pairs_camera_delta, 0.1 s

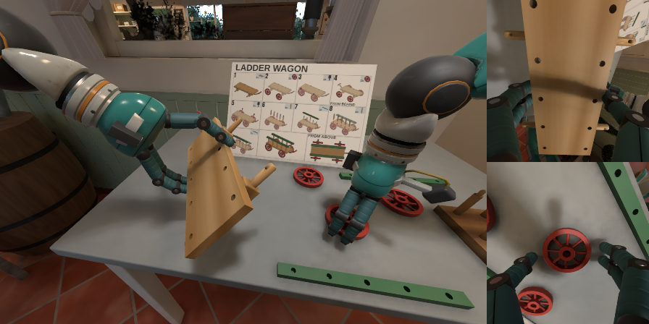R 214 107 328, 0 81 59, -69 43 -59, 94, tips 0 -56 145, 12 55 147, -12 55 147. L -69 2 286, 69 47 56, 68 -68 -27, 98, tips 0 58 146, 12 -57 147, -12 -57 147. Base. Head -3 36. Camera 1047, 0 -81 -58

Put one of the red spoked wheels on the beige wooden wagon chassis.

R: position x=+1 y=+10 z=+7 grip=-7 thumb thumb_x=+0 thumb_y=+7 thumb_z=+0 index index_x=+0 index_y=-4 index_z=+0 middle middle_x=+0 middle_y=-4 middle_z=+0 | L: position x=+0 y=-1 z=-1 rotation rx=+0.0 ry=+0.0 rz=+0.0 grip=-15 thumb thumb_x=+0 thumb_y=-29 thumb_z=-1 index index_x=+0 index_y=+26 index_z=+0 middle middle_x=+0 middle_y=+26 middle_z=+0 | head pan=-0.1 tilt=-0.1
